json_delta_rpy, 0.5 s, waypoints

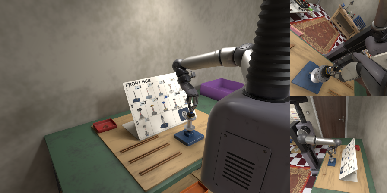R 396 -358 186, 0 0 -100, -94 35 0, 8, tips 12 28 105, 21 49 106, 5 48 105, -8 36 48. Base. Camera -14 341 549, 67 -65 -37, -70 -72 -1

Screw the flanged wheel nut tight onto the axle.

{"arm": {"position": {"x": 0.6, "y": -3.1, "z": -0.8}, "rotation": {"roll": 0.3, "pitch": -0.1, "yaw": -66.7}, "grip": 0.00, "thumb": {"thumb_x": 3.1, "thumb_y": 11.5, "thumb_z": -4.0}, "index": {"index_x": -2.2, "index_y": -9.9, "index_z": -3.2}, "middle": {"middle_x": -0.1, "middle_y": -1.8, "middle_z": -0.5}, "ring": {"ring_x": 0.0, "ring_y": 0.0, "ring_z": -0.3}}, "base": {"forward": -0.1, "left": 0.1, "turn_left": 0.0}}
